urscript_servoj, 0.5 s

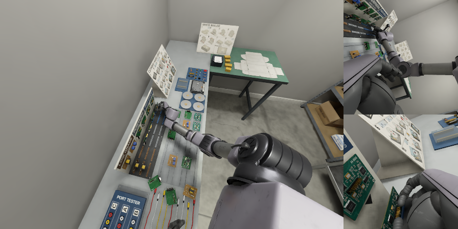R joints 11 17 64 -20 -26 118, 606 -472 29, 77 27 -58, 22 -96 -14, 11, tips 16 28 109, 22 62 110, 5 45 63, -12 43 56, -28 40 51. L joints -52 23 141 109 -74 12, 66 53 235, -60 -77 22, -75 64 19, 96, tips 15 12 123, 26 -105 124, 5 -106 125, -16 -106 122, -40 -102 103. Torso joints 563. Base. Head -57 57. Camera 198 -59 805, 29 -46 -84, -84 -54 0
servoj([0.1909, 0.2995, 1.1204, -0.3468, -0.4550, 2.0643]) # right
rq_move(227) # right
set_thumb([0.016, 0.028, 0.109]) # right
set_index([0.022, 0.062, 0.110]) # right
set_middle([0.005, 0.045, 0.063]) # right
set_ring([-0.012, 0.043, 0.056]) # right
set_little([-0.028, 0.040, 0.051]) # right
servoj([-0.8999, 0.4047, 2.4524, 1.8988, -1.2984, 0.2105]) # left
rq_move(0) # left
set_thumb([0.015, 0.012, 0.123]) # left
set_index([0.026, -0.105, 0.124]) # left
set_middle([0.005, -0.106, 0.125]) # left
set_ring([-0.016, -0.106, 0.122]) # left
set_little([-0.040, -0.102, 0.103]) # left
set_torso([0.563])
set_base([0.000, 0.000, 0.0000])
set_head([-0.9993, 0.9986])

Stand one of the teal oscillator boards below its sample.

servoj([0.1900, 0.2998, 1.1262, -0.3372, -0.4641, 2.0565]) # right
rq_move(222) # right
set_thumb([0.016, 0.027, 0.109]) # right
set_index([0.022, 0.063, 0.110]) # right
set_middle([0.005, 0.045, 0.064]) # right
set_ring([-0.012, 0.043, 0.057]) # right
